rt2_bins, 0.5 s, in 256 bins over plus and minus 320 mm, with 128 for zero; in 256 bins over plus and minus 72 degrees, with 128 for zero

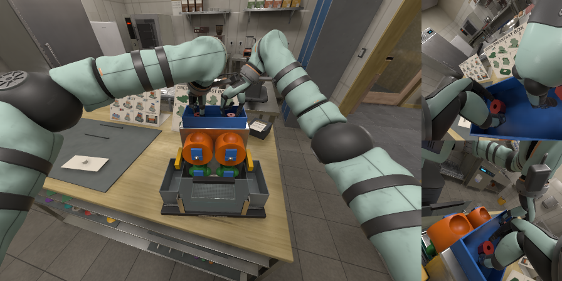R 574 -49 326, 0 0 -100, -23 97 0, 18, tips 13 18 104, 13 61 105, 5 36 62. L 575 61 326, 0 0 -100, -85 -53 0, 18, tips 13 -18 105, 13 -61 105, 6 -37 62. Base. Camera 156 3 553, 78 3 -63, 3 -100 0

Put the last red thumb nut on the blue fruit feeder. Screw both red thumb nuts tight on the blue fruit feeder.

0 128 128 128 128 128 128 213 128 128 128 128 126 128 128 128 128 128 128 128 128 128 128 255 129 124 127 129 132 127 128 128 127 128 128 128
